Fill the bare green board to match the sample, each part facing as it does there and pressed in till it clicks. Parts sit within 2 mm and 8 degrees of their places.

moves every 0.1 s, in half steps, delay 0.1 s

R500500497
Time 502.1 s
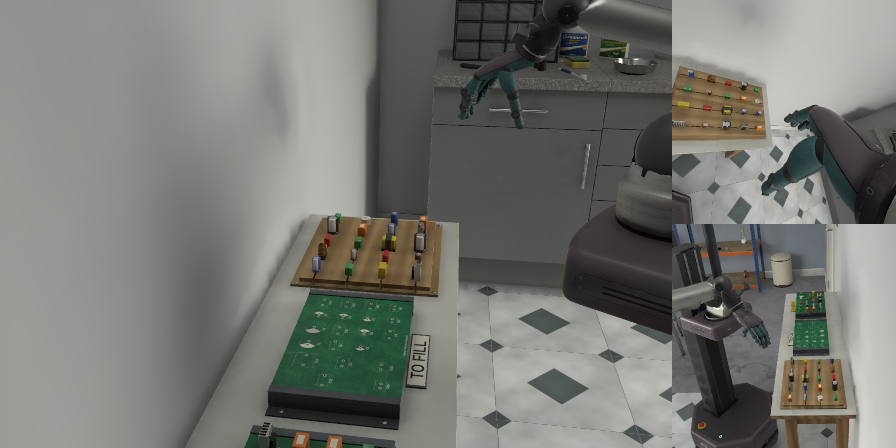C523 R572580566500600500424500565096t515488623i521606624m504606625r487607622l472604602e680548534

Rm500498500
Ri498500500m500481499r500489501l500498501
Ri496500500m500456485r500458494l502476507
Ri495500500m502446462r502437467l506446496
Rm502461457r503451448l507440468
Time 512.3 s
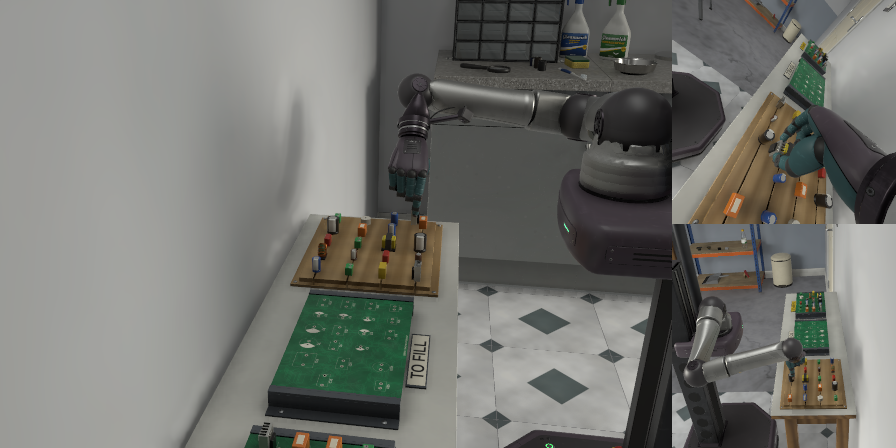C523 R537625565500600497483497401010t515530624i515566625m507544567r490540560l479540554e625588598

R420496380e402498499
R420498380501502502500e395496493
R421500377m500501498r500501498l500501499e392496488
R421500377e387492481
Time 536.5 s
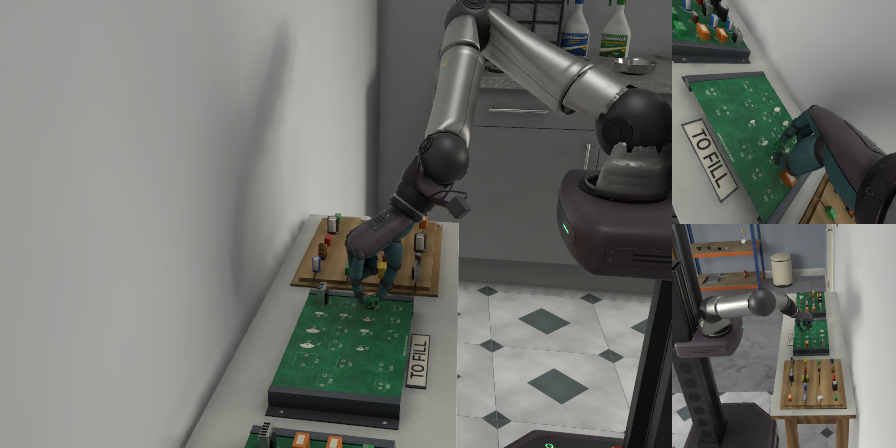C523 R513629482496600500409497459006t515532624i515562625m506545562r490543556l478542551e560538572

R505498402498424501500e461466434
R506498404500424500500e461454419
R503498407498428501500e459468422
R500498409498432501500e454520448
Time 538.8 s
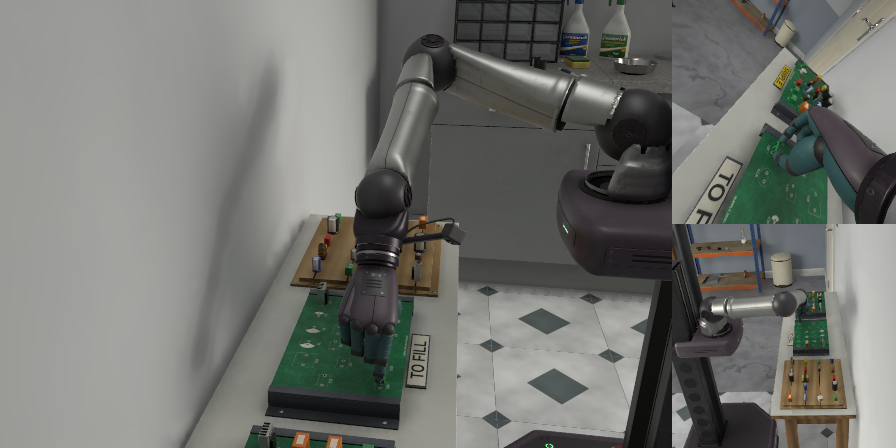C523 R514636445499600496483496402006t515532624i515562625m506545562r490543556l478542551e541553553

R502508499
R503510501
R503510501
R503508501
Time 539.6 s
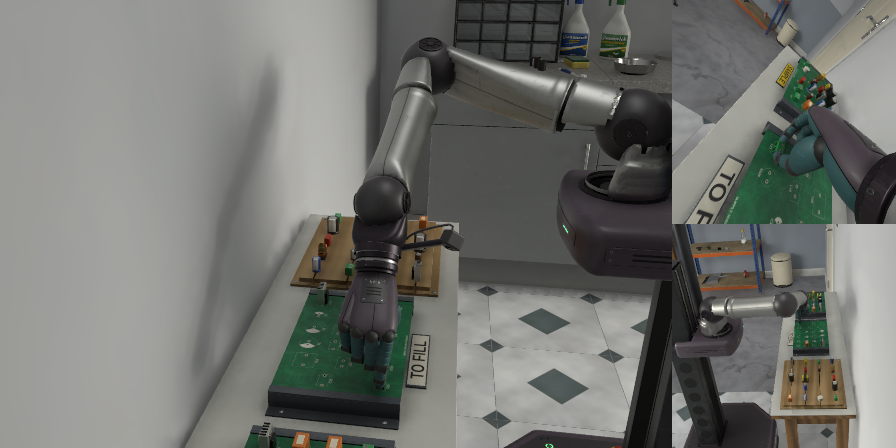C523 R514638445499600497484497401006t515532624i515562625m506545562r490543556l478542551e540554552

Rt500502499i500498499
Rt500498500i500501500
Rt500496500i500503500
hold
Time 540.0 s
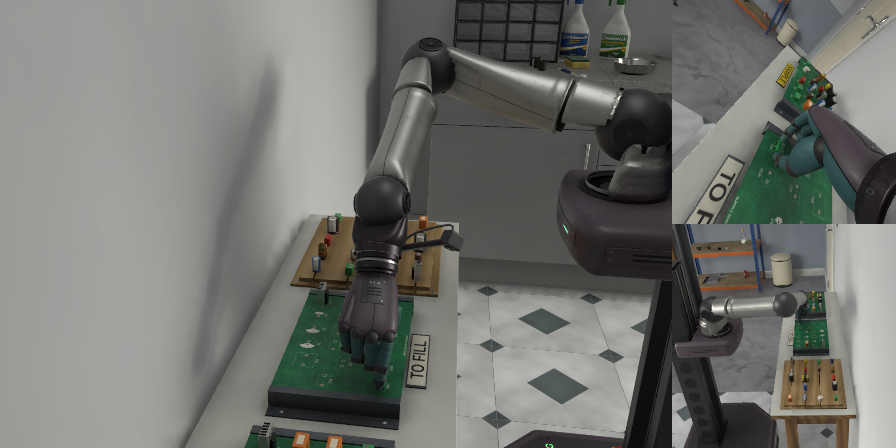C523 R514638445499600497484497401009t515530624i515563625m506545562r490543556l478542551e540554552

Ri500502500
R503494501t500499500m500499504r500498504l500499503
R503482501m500499506r500499503
R500470511i500501500r500498507l501498506
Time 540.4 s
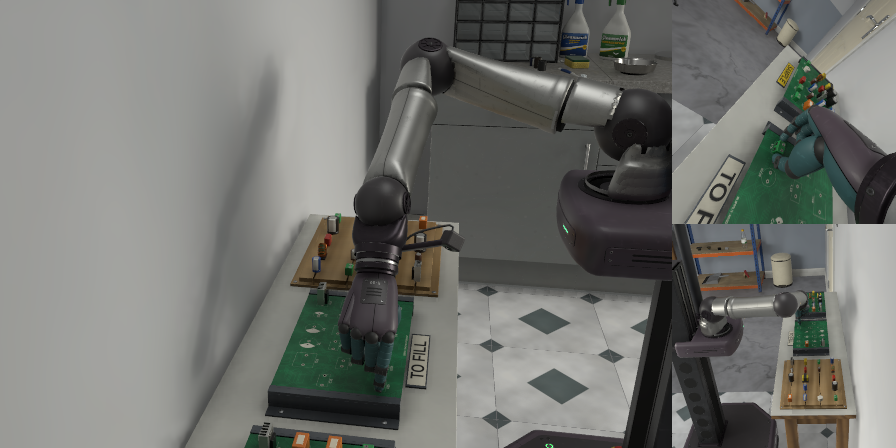C523 R514638445499600497484497401012t515528624i515566625m506544563r490543557l478541551e540554552

R498458540t500499500r500499504l501499503
R493456575t500497500i500503500m500498504r500500504e543494569
R490464609m500498504r500500502l500500502e561510596
R489480631r500500502e573526608
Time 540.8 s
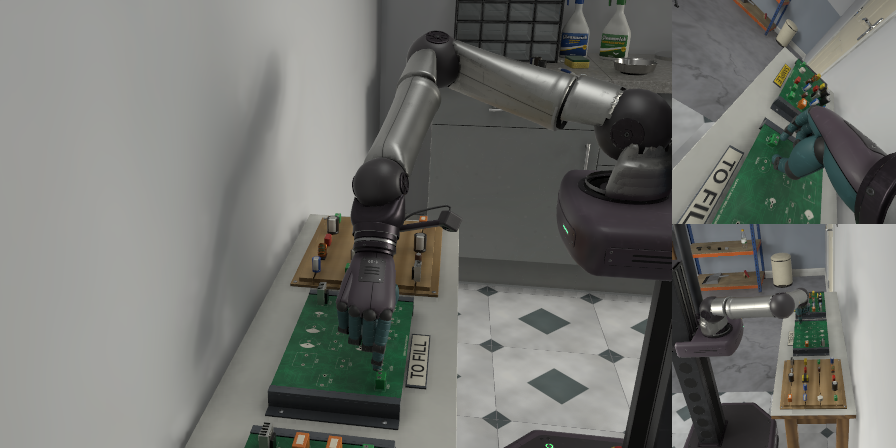C523 R513632452499600497484497401014t515526624i516568625m506542570r490541563l479540556e543552557

R489490644500502500500m500501502r500500502e581538607
R488496647r500500501l500500502e588538602
R488498649r500499501e589540590
R488498649m500501501r500499501l501500501e591534580
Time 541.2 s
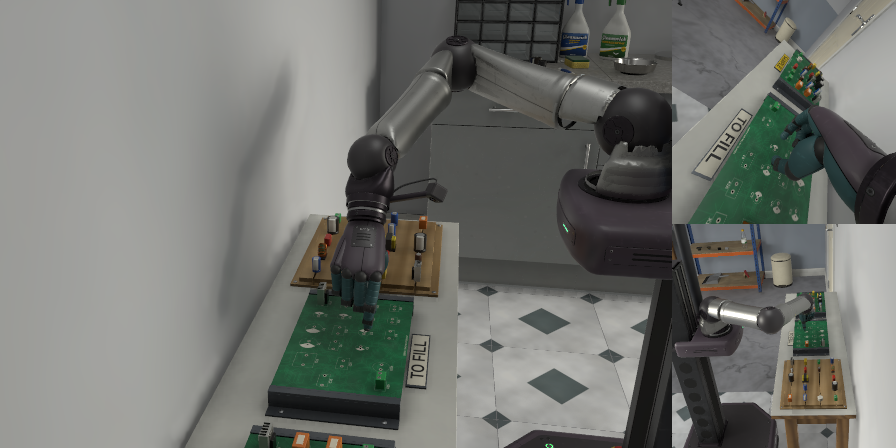C523 R511630474499600497483497402016t515525624i516570625m506543573r490541565l478540559e556556575

R488498649m500501502e593536573
R488498649e587536560
R487500647e581532550
R487500647e577528543
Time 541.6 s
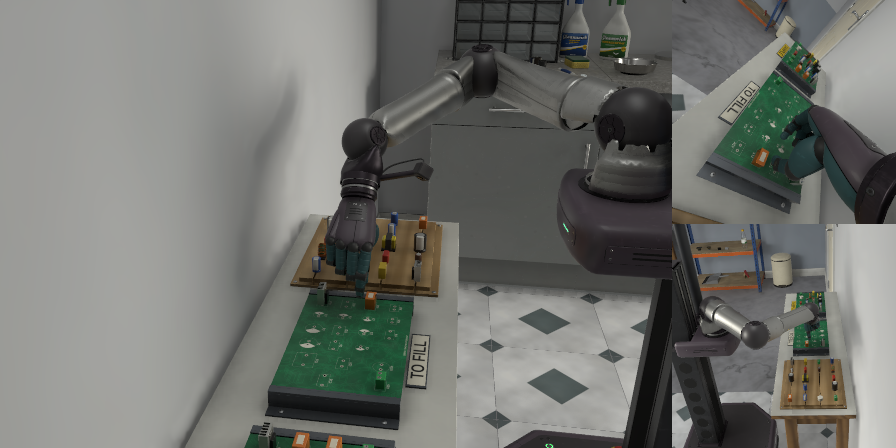C523 R509630499499600497483497402017t515525624i516570625m506543574r490540566l479540559e571562587

R489500646e572524536
R487500647e562522528
R487498647e556522524
R487498647e546518520
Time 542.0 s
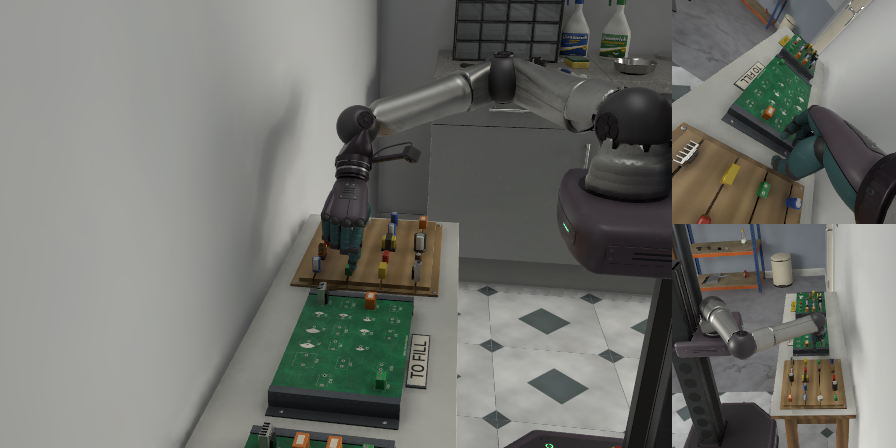C523 R507631522499600497483497402017t515525624i516570625m506543575r490540566l479540559e583567594

R487498647e537516515
R487500647e528512510
R487498647500502500500e520510506
R487498647e508508503
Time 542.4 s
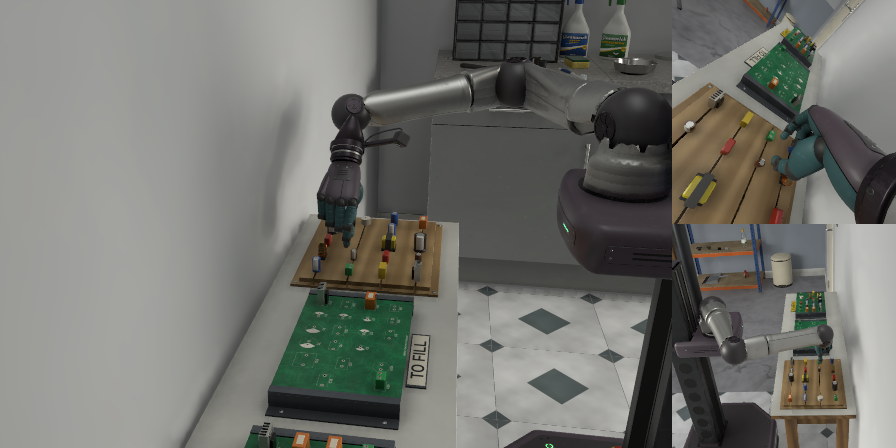C523 R504630546499600497483497402017t515525624i516570625m506543575r490540566l479540559e590570597

R487498647e500510500
R489500646e486508497
R489500646e480506494
R488502643e465506489
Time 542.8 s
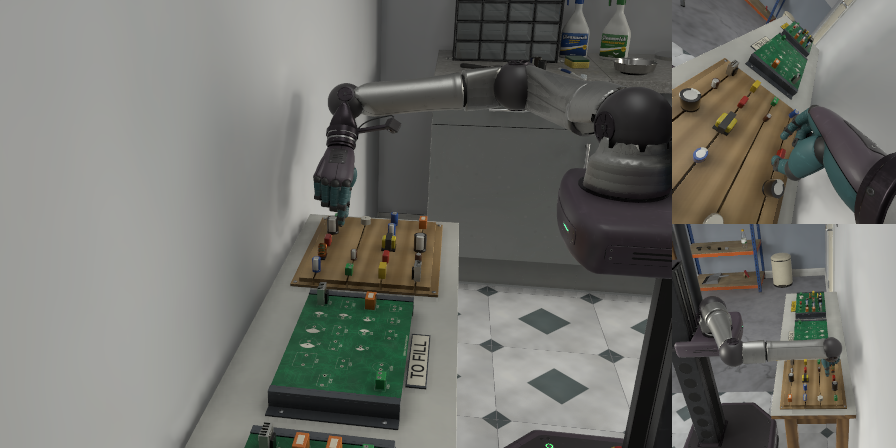C523 R502630567499600496482496402017t515525624i516570625m506543575r490540566l479540559e592571597

R488508634502500499500e454508485
R491518615
R494526581
R497526549
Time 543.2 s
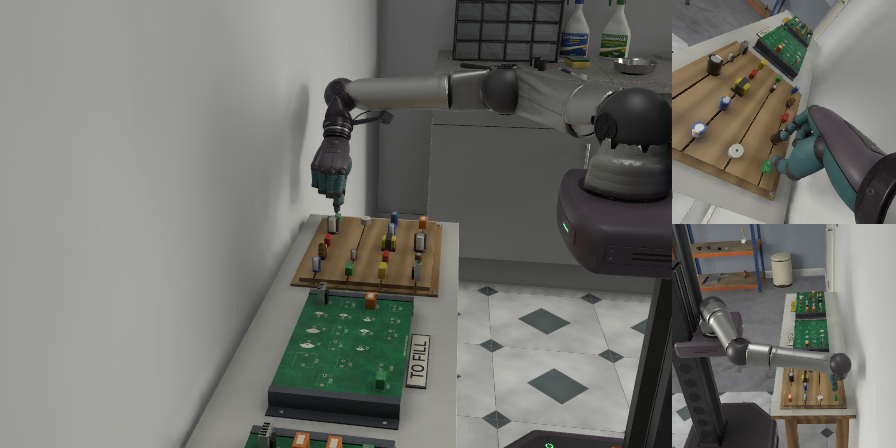C523 R500632590499600496482496402017t515525624i516570625m506543575r490540566l479540559e586573595

R499520522
R501512508
hold
hold
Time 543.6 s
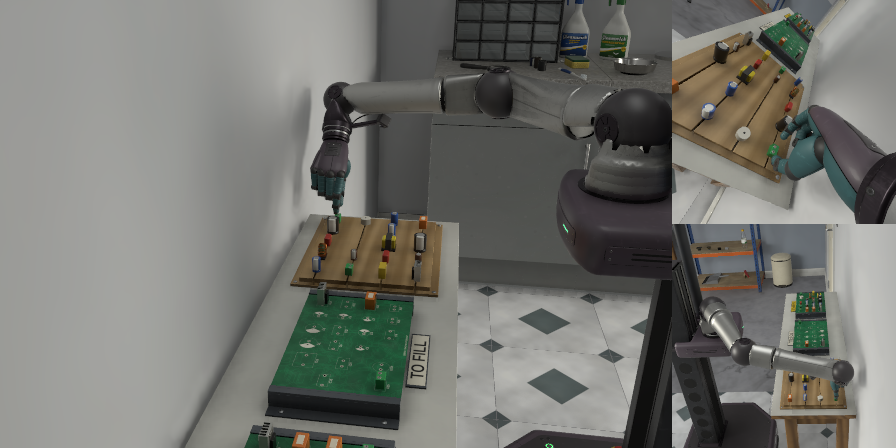C523 R500636596499600497482496402017t515525624i516570625m506543575r490540566l479540559e582575593

hold
hold
hold
R501498497
hold
R500498496
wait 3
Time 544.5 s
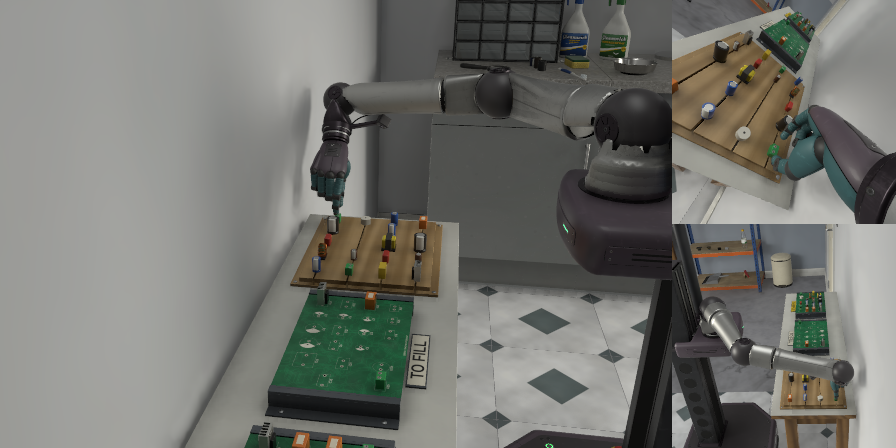C523 R499636596499600497482497402017t515525624i516570625m506543575r490540566l479540559e582575593

R502506499500498500500
R502514499500496500500
R502522499
R501524497t500504500i499496500
R501520497
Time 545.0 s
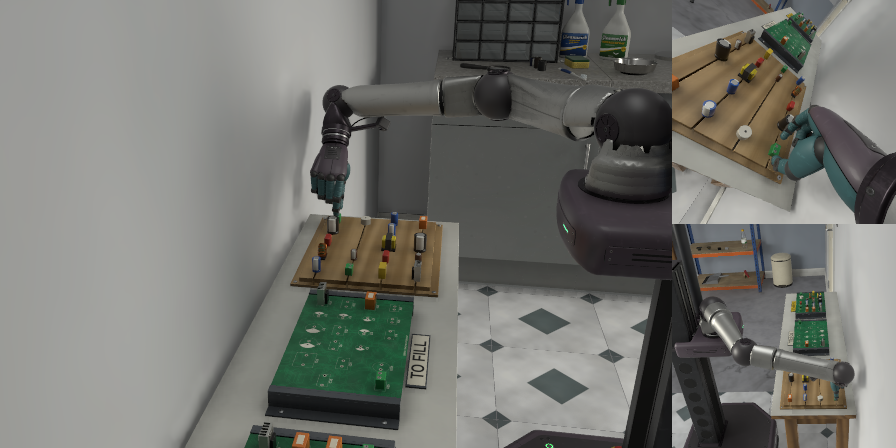C523 R499638596500600497484497401017t515525624i516570625m506543575r490540566l479540559e581576593

R501514497i500496500
Rt500503500i500495500
Ri500495500
Rt500503500i500495500
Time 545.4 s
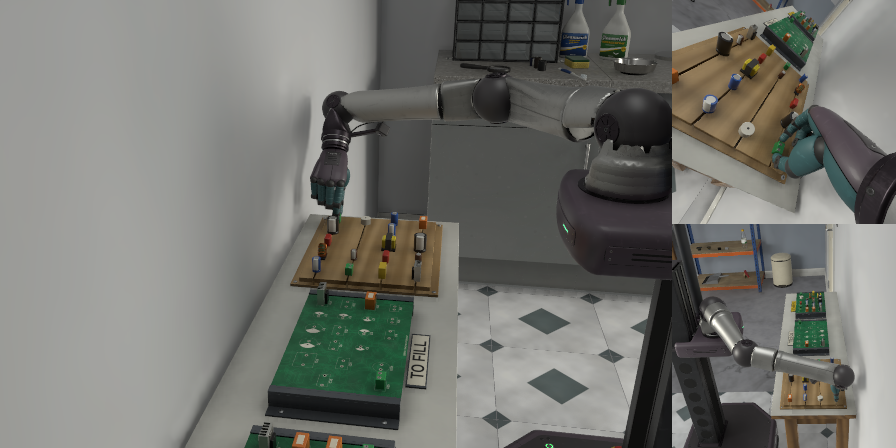C523 R499641596499600497484497401010t515529624i515565625m506543575r490540566l479540559e581577593

Rt500499500i500499500
Rt501505499i501494498m500500499r500500499
Rt501511497i502489496m500500497r500500497l500500497
R502492499t501515495i502486495
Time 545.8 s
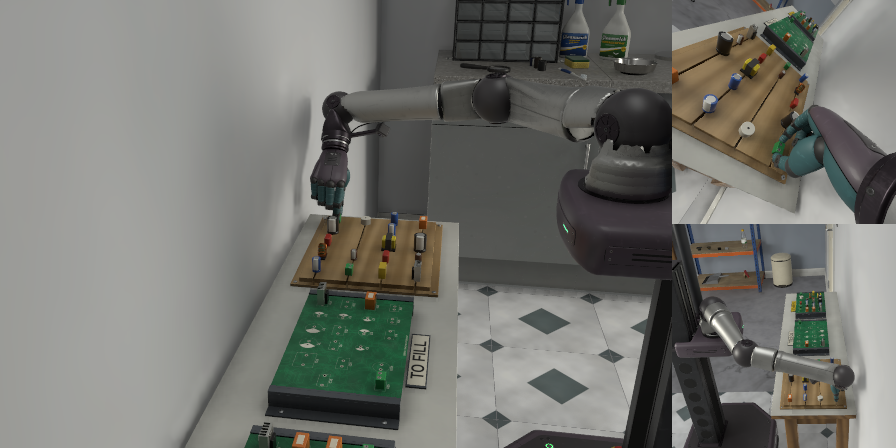C523 R499641596499600497484497401008t515530624i515562625m506544574r490540566l479540559e581577593

R502480499m500500497r500500497
R503458492500506500500t501515496i502487496m500500497r500500497l501501498
R505436481500514500500m500500497l501501498e537474515
R510434463500530500500m500500497r500500497l500501498
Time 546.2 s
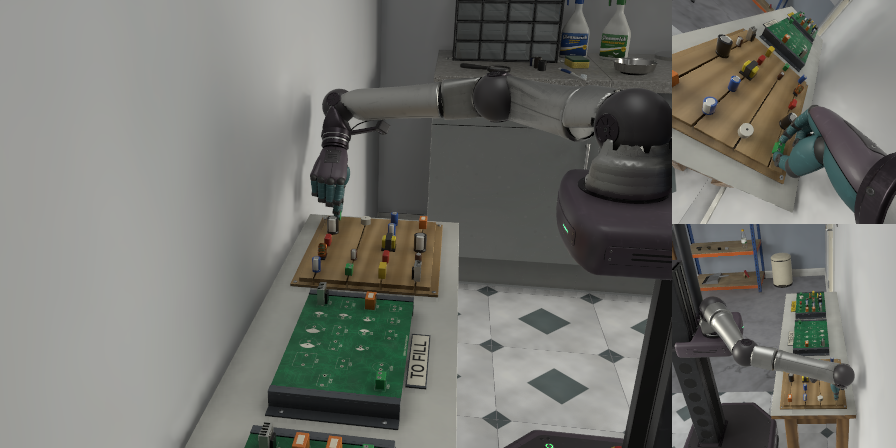C523 R499639596499600497484497401006t515531624i516561625m506544571r490540562l479540556e582576593

R513446440500550500500
R518468420500564500500i503486495m500500497r500501497l500500498
R520482411499572503500
R522492405499576503500m500500497r500501498l500501498
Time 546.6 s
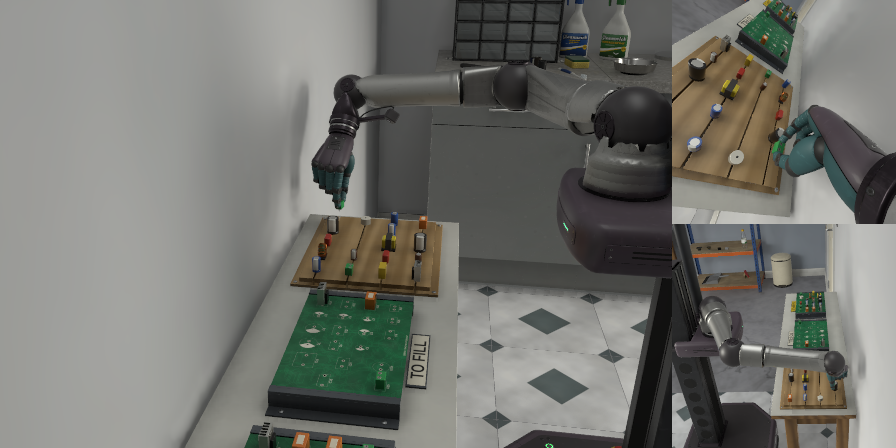C523 R501630588499600498461498408006t515532624i516561625m506544567r490540559l479541554e594571598

R523496403499576503500e592448510
R523496403498578501500t502514495i501486495m500501497r499501499l500501498e575428502
R521498404498578501500
R519498409499574503500
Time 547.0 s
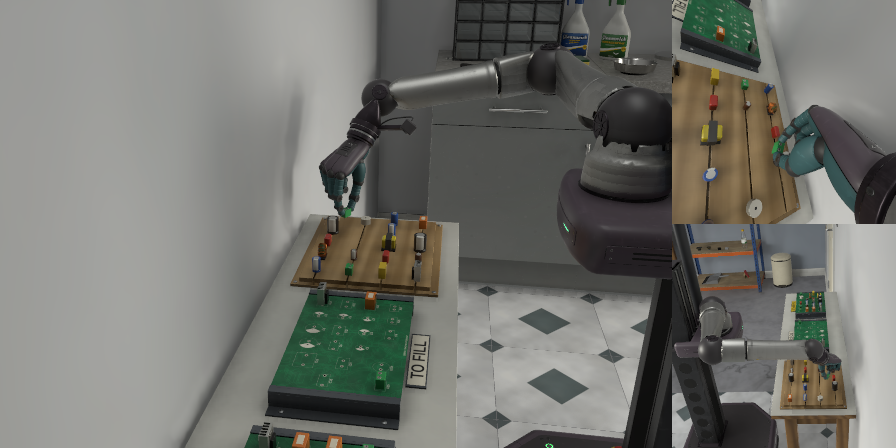C523 R504629574498600499427498432006t515531624i517561625m506544564r490541557l478542552e609562600

R518498416499566503500r500501499
R518498425499558503500
R514500437499548503500
R513500449496536502500
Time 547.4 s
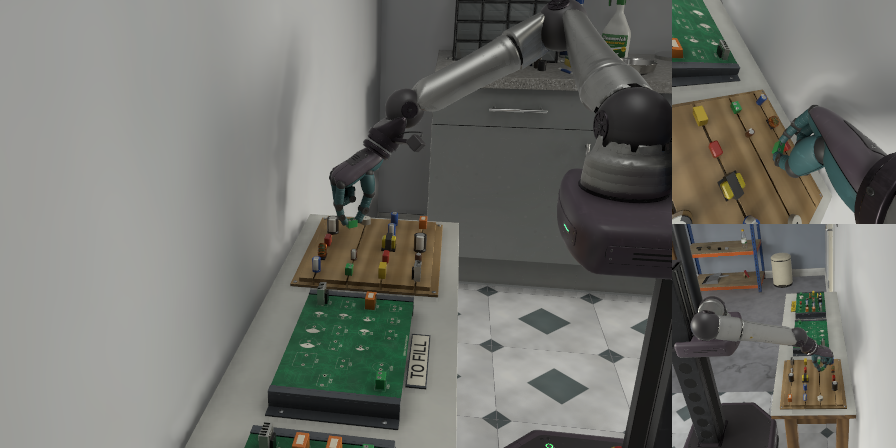C523 R507629560498600501407498464007t515531624i516561625m506545563r490542556l478542551e608538594

R515504454495526498500
R512498467496524500500e381362327
R508492473498522501500e386382318
R501484482502524506500e410414332
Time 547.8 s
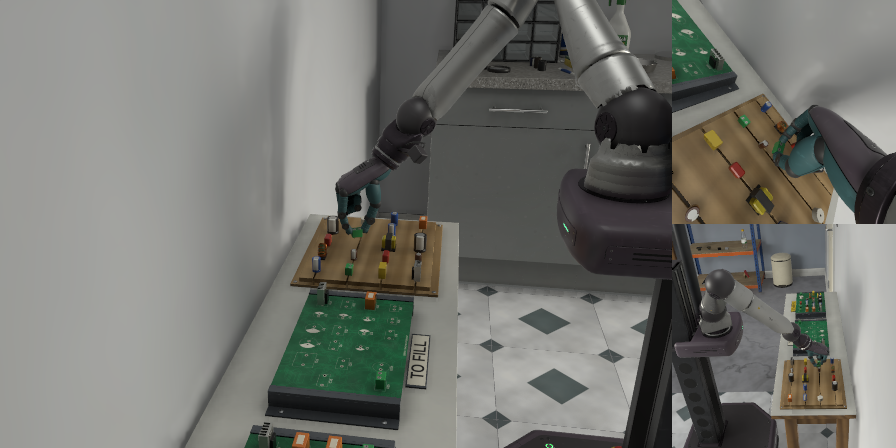C523 R509630553498600500402498480007t515531624i516561625m506545563r490543556l478542551e591512574

R500484485502524506500e436446368
R505492476502528504500e446462380
R508496464503536501500
R511498450502544499500
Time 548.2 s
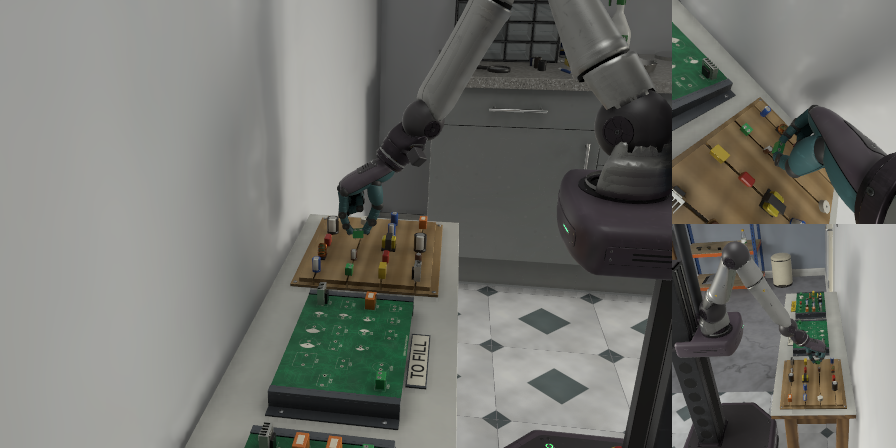C523 R509629549496600500400496494007t515531624i516561625m506545563r490543556l478542551e578500549

R512496442502550499500
R513496440502552499500
R514496437503554501500
R514498437503554501500
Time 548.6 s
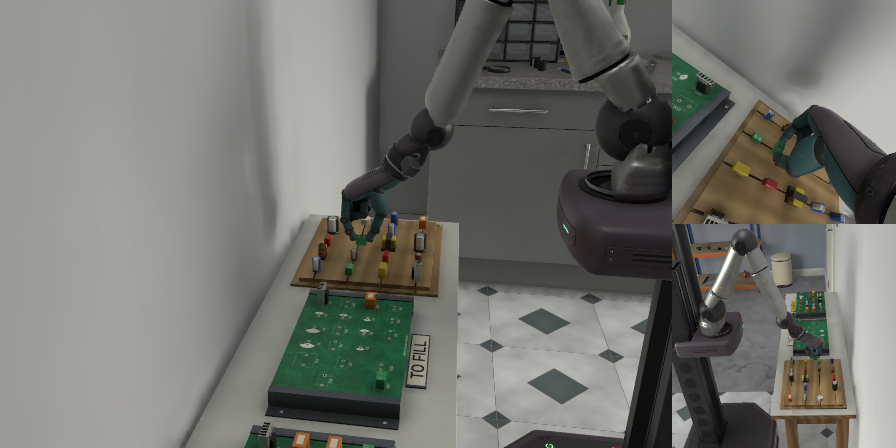C523 R511629540497600501402497520007t515531624i516561625m506545563r490543556l478542551e571497526

R515498439502552499500
R515498439500550500500
R516500441500550500500
R514500442500548500500
